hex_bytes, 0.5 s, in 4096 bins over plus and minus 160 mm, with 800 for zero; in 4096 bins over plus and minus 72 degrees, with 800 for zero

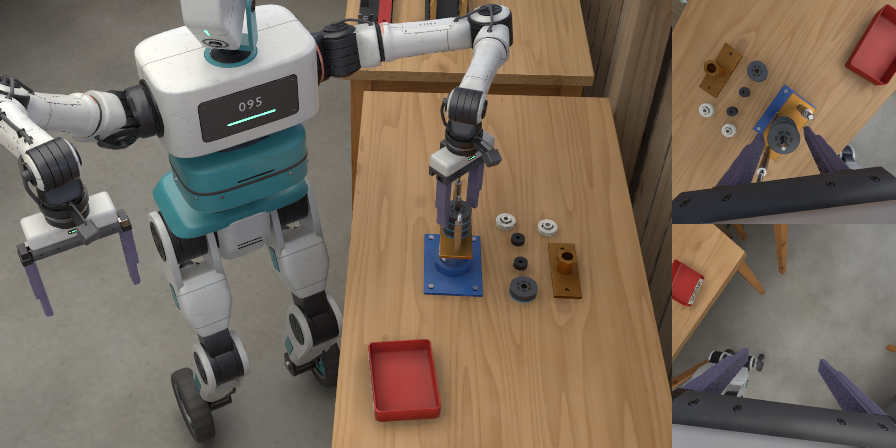R -404 1108 983, 0 100 0, -89 0 -45, 128. L 213 1319 1368, 1 100 0, -76 0 -65, 72. Camera 2301, -2 70 71, 100 2 0

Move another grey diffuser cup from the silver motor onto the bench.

8008008008008008000007FB7FE7FB8027FB800A68
